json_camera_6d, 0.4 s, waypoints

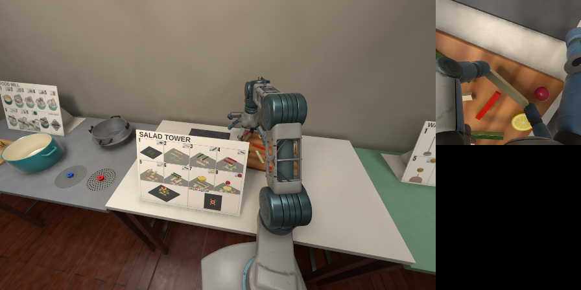R 152 -46 892, 0 71 71, 61 -56 56, 80, tips 0 -50 157, 108 0 150, 0 50 157, -108 0 150. Base. Camera 670, 0 -71 -71
{"arm": {"position": [0.152, -0.046, 0.892], "rotation": [-0.793, -0.431, 0.431, 0.610, -0.562, 0.559], "gripper": 0.080, "thumb": [0.000, -0.050, 0.157], "index": [0.108, 0.000, 0.150], "middle": [0.000, 0.050, 0.157], "ring": [-0.108, 0.000, 0.150]}, "base": [0.000, 0.000, 0.000]}

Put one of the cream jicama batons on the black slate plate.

{"arm": {"position": [0.125, -0.047, 0.887], "rotation": [-0.718, -0.491, 0.492, 0.696, -0.509, 0.507], "gripper": 0.066, "thumb": [0.000, -0.046, 0.156], "index": [0.108, 0.000, 0.150], "middle": [0.000, 0.043, 0.156], "ring": [-0.108, 0.000, 0.150]}, "base": [0.000, 0.000, 0.000]}
